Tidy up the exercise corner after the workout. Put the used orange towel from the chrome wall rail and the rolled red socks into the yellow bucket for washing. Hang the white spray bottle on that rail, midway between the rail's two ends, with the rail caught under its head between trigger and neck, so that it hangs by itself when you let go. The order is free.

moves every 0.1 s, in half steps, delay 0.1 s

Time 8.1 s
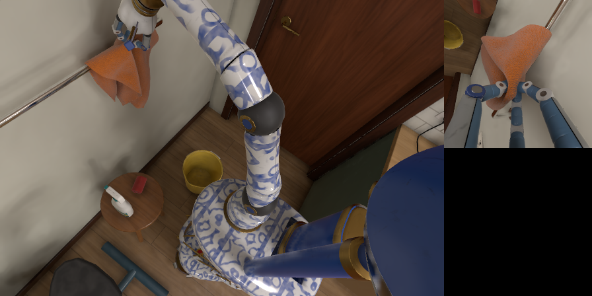C561 R460621392460587529429451551004t500481645i505500647m495500647e538597322

R588478454488506484500
R596498457488510484500t500512494m522490484
R600516463488512484500
R599528470487512485500
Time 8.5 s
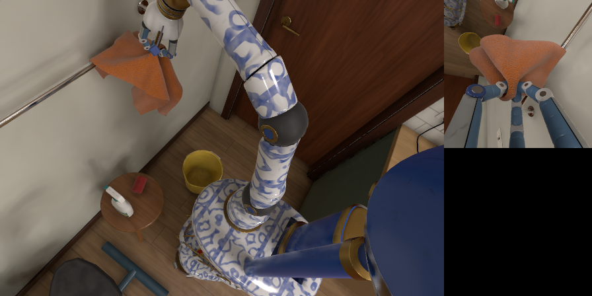C561 R479618382471593523427463558003t500481645i505499647m495499647e547593315

R596540475489512486500
R592550480490512487500
R582564488490510487500
R571576499492506488500
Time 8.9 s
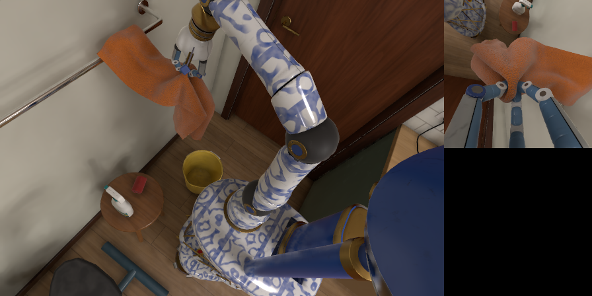C561 R498627377480596518430473566004t500481645i506499647m495499647e559590306

R556588507495504491500
R544594515498502495500t500513494
R532598521500502496500
R527600523500500496500
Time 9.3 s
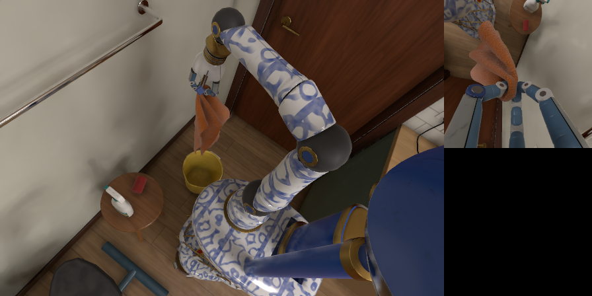C561 R512649379486598515431480569004t500481645i506499647m496499647e564590302

R524602524
R524600524501500498500
R524598524502500496500
R524600524
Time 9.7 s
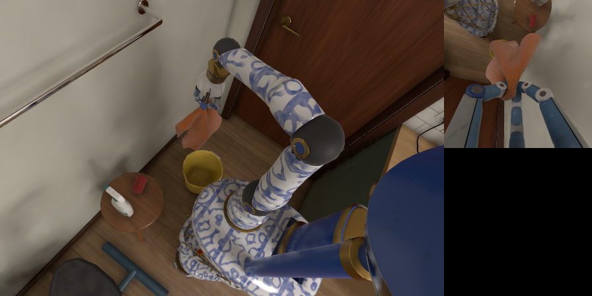C561 R517672384489598515430482569004t500481645i506499647m496499647e562590305

R524600524503498499500
R524600524503498499500
R524600524502500496500
R524602526
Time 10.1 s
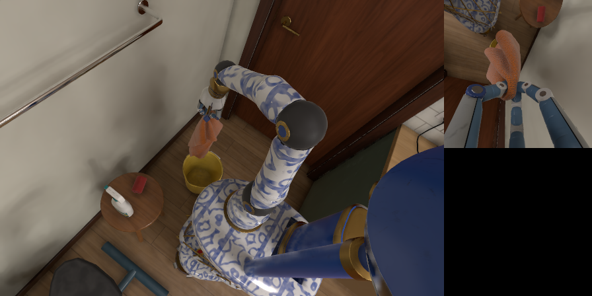C561 R523694390490598515429482568004t500481645i506499647m495499647e556591313

R522600525
R524602526503498499500
R524602524
R524600526503500499500
